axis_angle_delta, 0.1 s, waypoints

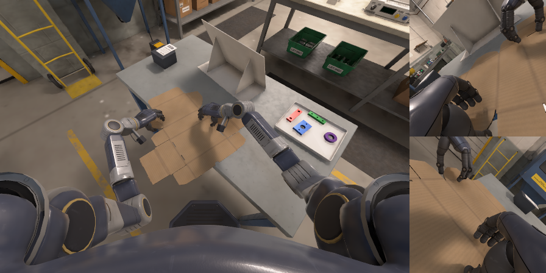R 546 -9 824, 12 17 -98, 54 81 20, 47, tips 14 15 124, 21 78 125, 4 78 125, -12 78 122, -27 80 109. L 532 233 818, 28 -19 -94, -78 53 -34, 48, tips 14 -15 125, 21 -77 125, 4 -78 125, -12 -79 122, -27 -80 109. Base. Head 0 60. Camera 98 1 1453, 49 0 -87, 0 -100 0

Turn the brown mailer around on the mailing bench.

right position: -0.2 -0.1 -0.4; rotation: 0.81 0.54 -0.23 0.6; gripper: 5.1; thumb: 0.0 -0.4 0.1; index: 0.0 0.0 0.0; middle: 0.0 0.1 0.0; ring: 0.0 0.0 0.0; little: 0.0 0.1 0.0
left position: 4.0 0.0 0.2; rotation: 0.40 -0.15 -0.91 0.7; gripper: 4.7; thumb: 0.0 -0.2 -0.1; index: 0.0 -0.1 0.0; middle: 0.0 -0.1 0.0; ring: 0.0 0.0 0.0; little: 0.0 -0.1 0.0
base: 0.0 0.0 0.0
head: -0.2 -0.1
